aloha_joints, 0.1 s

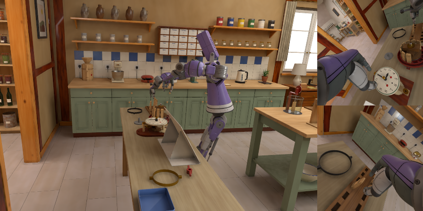R joints 85 18 -85 68 40 -95 103, 589 -144 173, -1 -2 -100, 58 -81 1, 23, tips 15 21 124, 15 73 125, 7 43 74, -10 40 66. L joints 47 107 -30 115 105 -54 1, 374 400 373, 0 0 -100, -96 26 0, 21, tips 15 -22 124, 15 -72 125, 6 -43 74, -10 -40 66. Torso joints 526. Base. Camera 167 2263 779, 14 -95 -27, -99 -16 5
[0.816, 1.861, -0.516, 2.008, 1.831, -0.944, 0.017, 0.22, 0.015, -0.022, 0.124, 0.015, -0.072, 0.125, 0.006, -0.043, 0.074, -0.010, -0.040, 0.066, 1.487, 0.322, -1.477, 1.189, 0.702, -1.661, 1.805, 0.23, 0.015, 0.021, 0.124, 0.015, 0.073, 0.125, 0.007, 0.043, 0.074, -0.010, 0.040, 0.066, 0.526, 0.000, 0.000, 0.000]

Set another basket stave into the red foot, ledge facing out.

[0.815, 1.859, -0.515, 2.007, 1.830, -0.945, 0.017, 0.22, 0.015, -0.021, 0.124, 0.015, -0.072, 0.125, 0.006, -0.044, 0.074, -0.010, -0.040, 0.065, 1.481, 0.310, -1.473, 1.153, 0.700, -1.656, 1.815, 0.23, 0.015, 0.021, 0.124, 0.015, 0.072, 0.125, 0.007, 0.043, 0.074, -0.010, 0.040, 0.066, 0.526, 0.000, 0.000, 0.000]
